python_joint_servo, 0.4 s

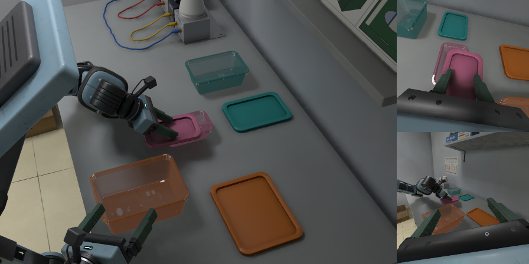R joints 56 29 5 140 -92 70 -28, 425 -138 1065, 40 91 -7, 87 -36 32, 110. L joints 67 48 -35 141 -157 107 64, 494 283 885, 70 20 -68, 26 -97 -1, 50. Torso joints 329. Camera 558 -712 1842, 1 71 -70, 100 -1 0
right.servo_j([0.983, 0.502, 0.091, 2.444, -1.614, 1.217, -0.488])
right.gripper.move(0.110)
left.servo_j([1.170, 0.843, -0.614, 2.455, -2.739, 1.871, 1.124])
left.gripper.move(0.050)
torso.move(0.329)

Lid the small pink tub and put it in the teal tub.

left.servo_j([1.219, 0.828, -0.705, 2.443, -2.783, 1.926, 1.217])
left.gripper.move(0.056)
